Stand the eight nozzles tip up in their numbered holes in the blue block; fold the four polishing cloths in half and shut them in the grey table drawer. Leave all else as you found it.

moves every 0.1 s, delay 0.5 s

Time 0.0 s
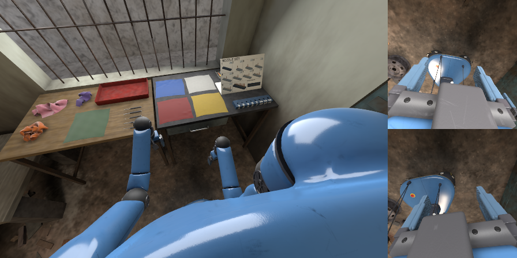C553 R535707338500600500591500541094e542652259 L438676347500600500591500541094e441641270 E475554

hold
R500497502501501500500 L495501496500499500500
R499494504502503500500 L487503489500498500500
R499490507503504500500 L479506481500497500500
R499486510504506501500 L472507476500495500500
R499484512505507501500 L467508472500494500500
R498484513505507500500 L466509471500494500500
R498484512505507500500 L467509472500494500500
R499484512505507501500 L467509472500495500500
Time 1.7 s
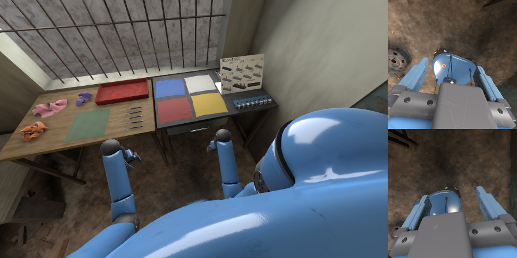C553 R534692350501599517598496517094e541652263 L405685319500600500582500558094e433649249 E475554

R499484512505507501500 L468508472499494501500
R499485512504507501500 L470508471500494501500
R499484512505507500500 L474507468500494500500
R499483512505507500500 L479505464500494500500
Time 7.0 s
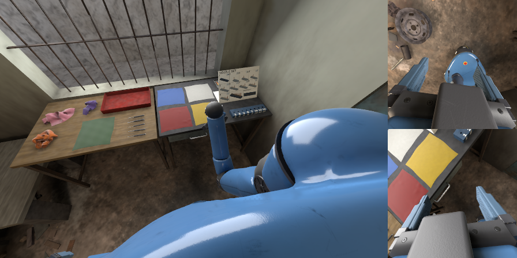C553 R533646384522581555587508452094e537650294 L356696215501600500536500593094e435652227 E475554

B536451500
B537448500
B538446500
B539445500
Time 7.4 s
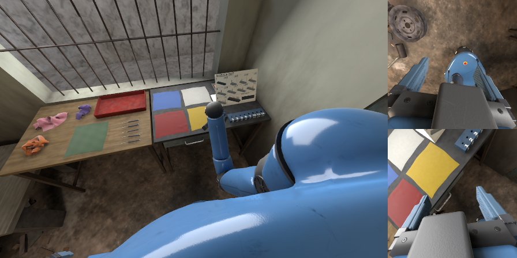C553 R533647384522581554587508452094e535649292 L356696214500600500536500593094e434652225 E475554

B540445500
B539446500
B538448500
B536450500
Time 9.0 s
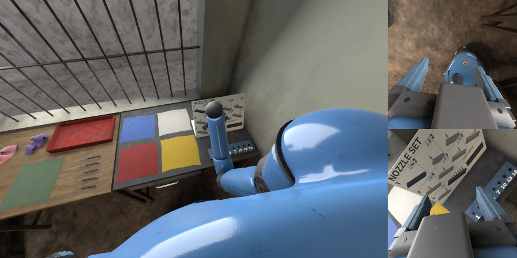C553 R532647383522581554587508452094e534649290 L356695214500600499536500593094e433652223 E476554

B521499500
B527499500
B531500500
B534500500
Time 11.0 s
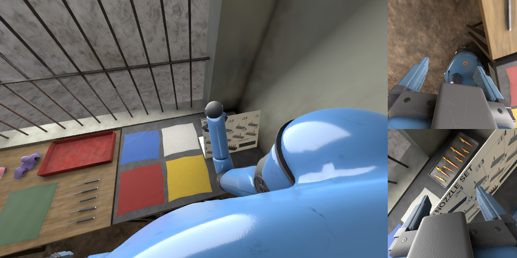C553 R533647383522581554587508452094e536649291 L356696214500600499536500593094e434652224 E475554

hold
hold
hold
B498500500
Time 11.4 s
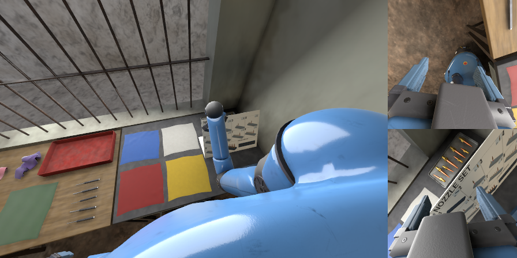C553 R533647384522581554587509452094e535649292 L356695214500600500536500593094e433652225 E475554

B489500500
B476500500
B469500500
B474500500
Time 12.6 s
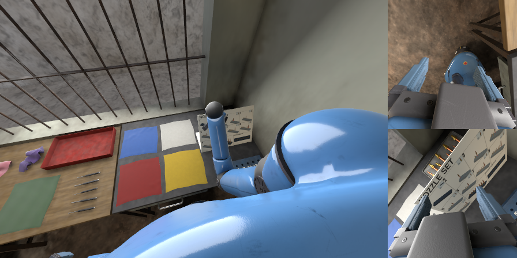C552 R532645385522581555587510452094e533650296 L355695217500600501536499593094e431652229 E476554

hold
hold
R500503510498503499467
R504501512497507499500
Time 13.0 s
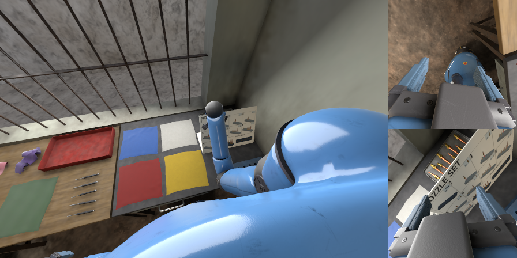C554 R533647383522581554587508452094e536649290 L356696213501600499536501593094e434652222 E475554

R507499514496511498500
R509499517496514498500
R509500520495514497500
R508500521495514497500
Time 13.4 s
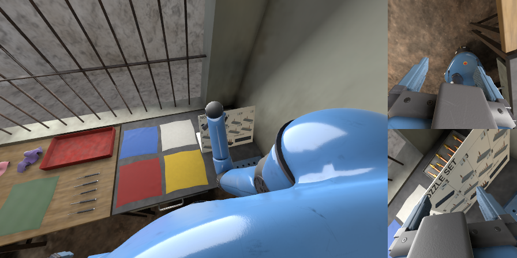C553 R533647384522581554587509452094e535649292 L356695215500600500536500593094e433652225 E476554

R507500522495515498500
R508501522495515498500
R508500520495514497500
R508499519495514497500
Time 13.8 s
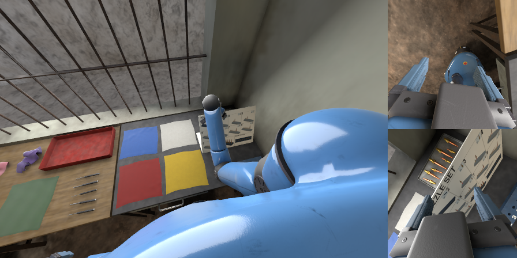C553 R535647390532583545579503438077e532646302 L356695214500600500536500593094e433652224 E475554

R508499519495514498500
R507500520495514498500
R507500521495514497500
R507500520495514497500
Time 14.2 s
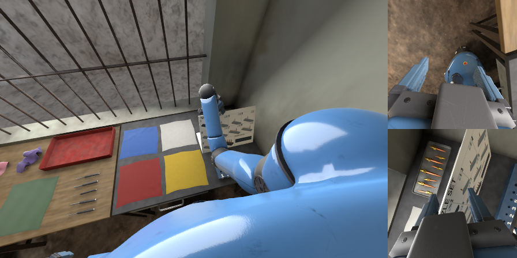C553 R539648400544585530563495422061e530639315 L356696214500600500536500593094e434652224 E475554

R508503516495512498500
R510507511494510498500
R514513503492506497500
R517517496490503497500
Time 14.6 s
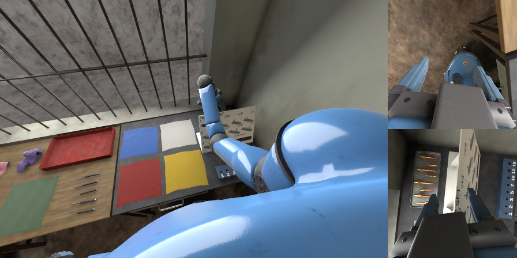C553 R543648409552585512544486411061e528628330 L356696214500600500536500593094e433652225 E475554

R519521491489501497500
R519523489489500497500
R520524489490500498500
R520523489491500498500
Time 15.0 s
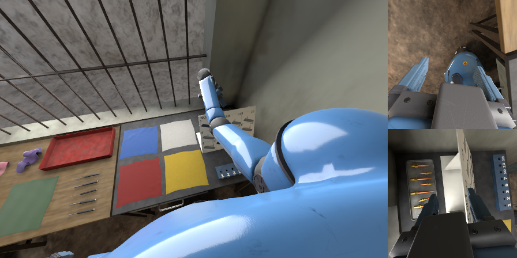C553 R546649415556583496527477406061e528615341 L356696214500600500536500593094e434652224 E475554

R515517491493500499500
R510510495496500499500
R504505497
hold
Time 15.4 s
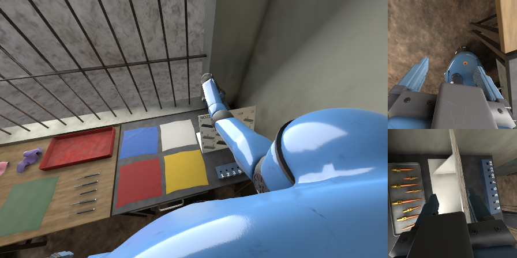C553 R554658413560577479521460411061e530609346 L356696214500600500536500593094e433652224 E475554

hold
hold
R501498499500500500472
R502497497500500500460
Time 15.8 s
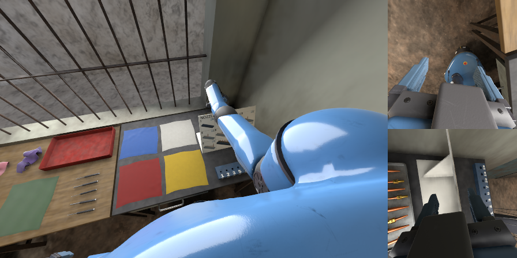C553 R561666409561574471520450416061e533606348 L356695214500600500536500593094e433652224 E475554

R502498496500500500460
R501499496500500500467
R500499497
hold
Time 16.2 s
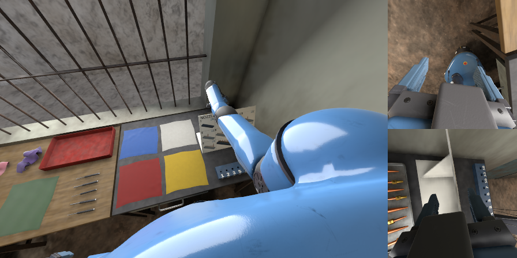C553 R561666409561573471520450416061e533606348 L356696214500600500536500593094e434652224 E475554

R500499500
R500499501500500500482
hold
hold
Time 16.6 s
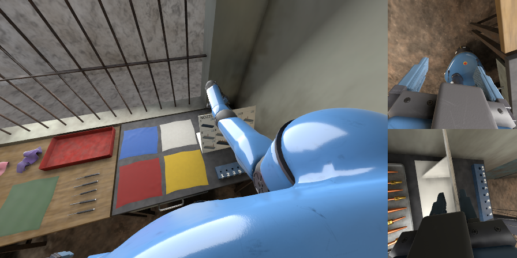C553 R562666407561573471520450416029e533610346 L356695214500600500536500593094e433652224 E475554

hold
hold
hold
hold
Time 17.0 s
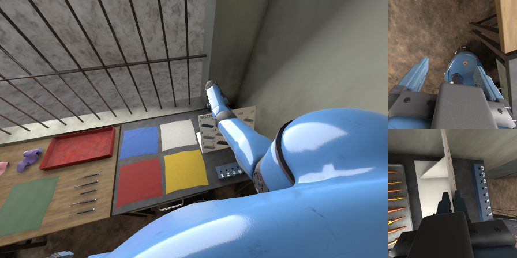C553 R562665407561573471520450416012e533611345 L356696214500600500536500593094e434652224 E475554

hold
R501500499
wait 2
R501499499
R501496499
R501494499
R500493500
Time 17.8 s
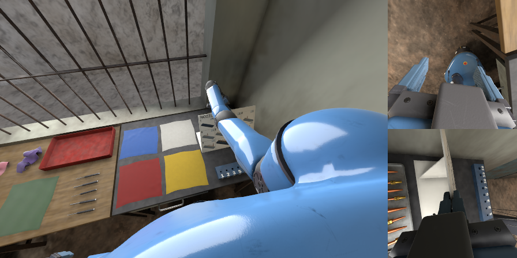C553 R562665407561573471520450416007e533611345 L356696214500600500536500593094e433652224 E475554

R500493500
R499493500
R499492499
R500492499499500500500
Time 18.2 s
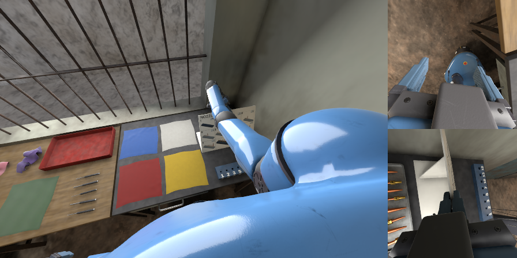C553 R562665407561573471520450416007e534611345 L356696214500600500536500593094e433652224 E475554

R500494499
hold
hold
hold
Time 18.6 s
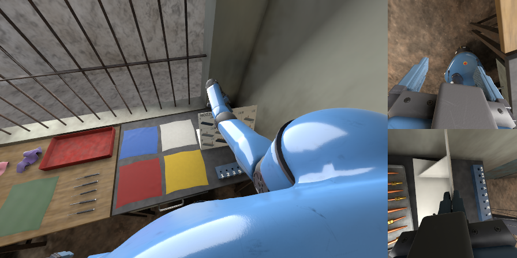C553 R562662407561574471520450416007e534612345 L356695214500600500536500593094e433652224 E475554

hold
hold
hold
hold
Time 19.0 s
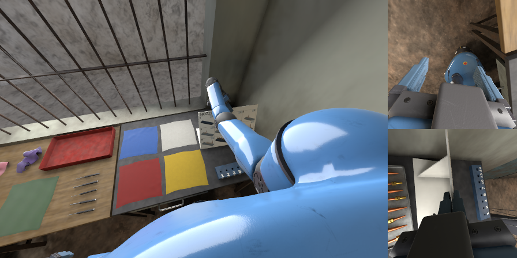C553 R562660407561573471520450416007e534612344 L356695214500600500536500593094e433652224 E475554

R495493501499498500500
R490487502499496500500
R484485503500493500500
R479487503500491499500
R474491502500491499500
R471495501500491500500
R470498500499490500500
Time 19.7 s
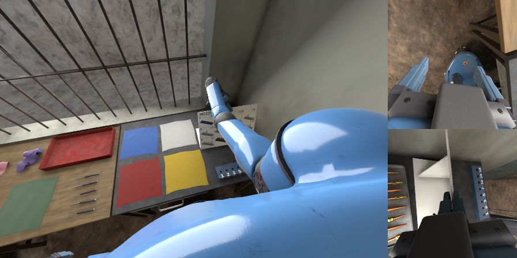C553 R561660407562573471521449416007e533612344 L356695214500600500536500593094e433652224 E475554

R470499500499490500500
R470499501500491500500
R470499500500491500500
R470499500499490500500
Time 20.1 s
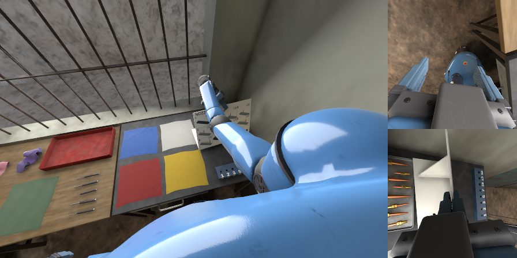C553 R552655409565573479531450419007e528614342 L356695214500600500536500593094e433652224 E475554

R469498500499490500500
R469498499500491500500
R470499497500491500500
R471499494500491500500
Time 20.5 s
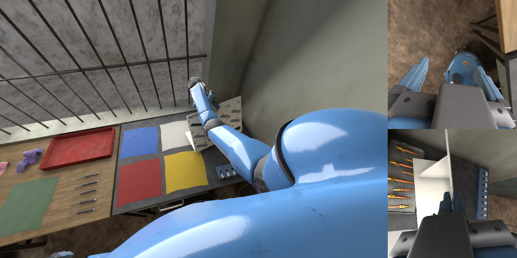C553 R537654409567573491544450426007e521617339 L356695214500600500536500593094e433652224 E475554

R471498492500491500500
R472499491499491499500
R472499491499491499500
R471499491500492500500
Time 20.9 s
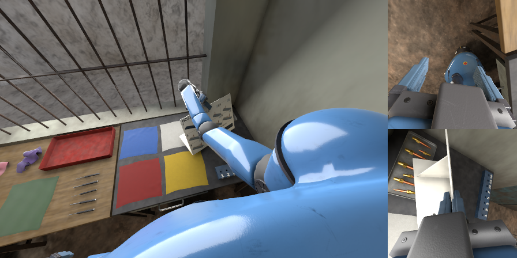C553 R525654409568573499553450432007e515618336 L356695214500600500536500593094e433652224 E475554

R471499491500492500500
R471499491500491500500
R471499491500491500500
R471499491499491500500
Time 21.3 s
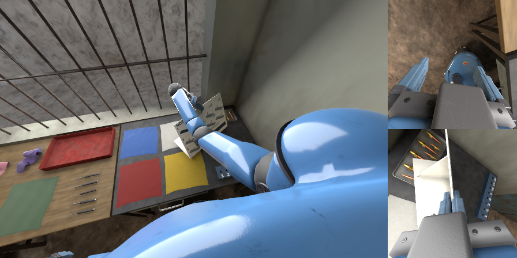C553 R511654406568573510563449442007e509620331 L356695214500600500536500593094e433652224 E475554

R471499492499492499500
R471499492500492499500
R470499491500491500500
R471499489500492500500
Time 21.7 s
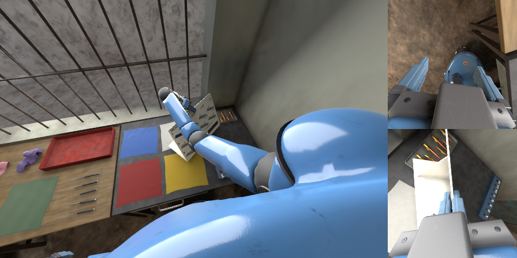C553 R498654403565573520571450451007e504622326 L356696214500600500536500593094e434652224 E475554

R472499487500493500500
R473499487500493500500
R473500486499494500500
R473500486499494500500
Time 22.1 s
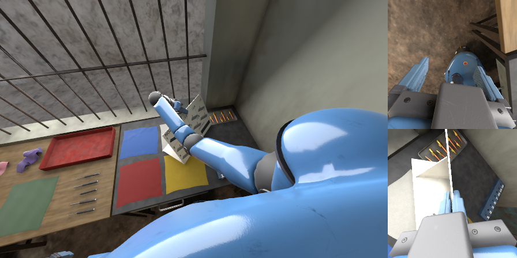C553 R486654400563573527576449459007e499622322 L356696214500600500536500593094e433652224 E475554

R473499486500494500500
R473499486500494499500
R473500486500494499500
R473500486500494500500
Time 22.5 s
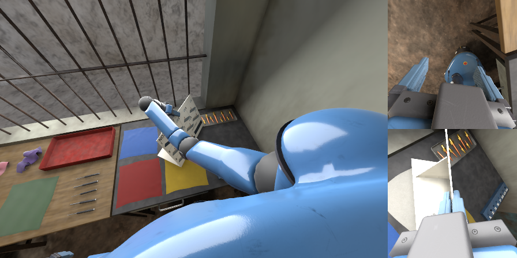C553 R472654394559573535581450469007e494622318 L356696214500600500536500593094e434652224 E475554

R473499486500494500500
R473499486500494500500
R473500486500493500500
R473500486500493500500
